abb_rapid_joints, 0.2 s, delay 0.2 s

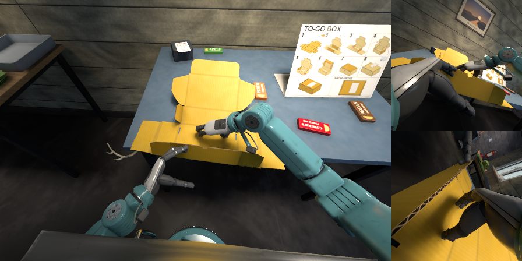R joints 40 21 -44 99 50 -65 -49, 502 -38 818, 36 1 -93, 3 100 2, 79, tips 15 0 124, 20 93 125, 4 95 125. L joints -21 23 -25 121 119 -3 -45, 348 47 855, 32 -91 -27, -93 -25 -26, 96, tips 15 12 123, 23 -108 123, 5 -101 126. Torso joints 279. Base. Head 4 54. Camera 150 6 1325, 59 4 -81, 7 -100 0
T_ROB_R: MoveAbsJ [40.5,21.4,-44.2,99.0,50.3,-65.3,-49.2], vmax, fine, tool0;
T_ROB_R: g_MoveTo 78.7;
T_ROB_R: Set_thumb [15.2,0.3,124.4];
T_ROB_R: Set_index [20.4,93.2,125.4];
T_ROB_R: Set_middle [3.8,94.8,125.1];
T_ROB_L: MoveAbsJ [-20.9,22.6,-24.6,121.3,118.8,-3.2,-44.9], vmax, fine, tool0;
T_ROB_L: g_MoveTo 96.0;
T_ROB_L: Set_thumb [15.2,12.3,123.0];
T_ROB_L: Set_index [23.3,-107.9,123.5];
T_ROB_L: Set_middle [4.7,-101.1,125.8];
Set_torso [279.3];
Set_base [0.0,0.0,0.0];
Set_head [4.0,54.0];

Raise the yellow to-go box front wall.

T_ROB_R: MoveAbsJ [39.4,21.5,-44.2,97.3,51.6,-63.6,-51.0], vmax, fine, tool0;
T_ROB_R: g_MoveTo 63.5;
T_ROB_R: Set_thumb [24.9,9.5,125.5];
T_ROB_R: Set_index [22.5,90.3,126.2];
T_ROB_R: Set_middle [3.8,94.7,125.4];
T_ROB_L: MoveAbsJ [-27.2,23.1,-19.8,124.4,116.1,-5.1,-45.7], vmax, fine, tool0;
T_ROB_L: Set_thumb [15.1,12.0,123.1];
T_ROB_L: Set_index [21.4,-105.8,124.1];
T_ROB_L: Set_middle [4.1,-110.6,124.8];
Set_base [-0.1,0.0,0.0];
Set_head [4.1,54.0];
